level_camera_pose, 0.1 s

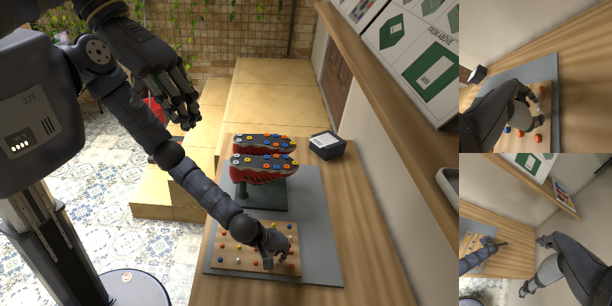R -106 230 415, 0 100 0, 89 0 -45, 96, tips 15 -12 123, 21 106 124, 4 106 125, -13 107 122, -28 104 102. L 139 801 499, 0 100 0, -92 0 -40, 16, tips 15 -25 124, 15 -68 125, 6 -44 74, -10 -40 67, -22 -39 59. Base. Camera 843, 0 61 79, 100 0 0
R474558354500600500589500455096t500500500i500500500m500500500r500500500l500500500 L535700375500600500408500460016t500500500i500500500m500500500r500500500l500500500 B500500500

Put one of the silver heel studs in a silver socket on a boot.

L535702375500600500408500460016i499500501m500500499
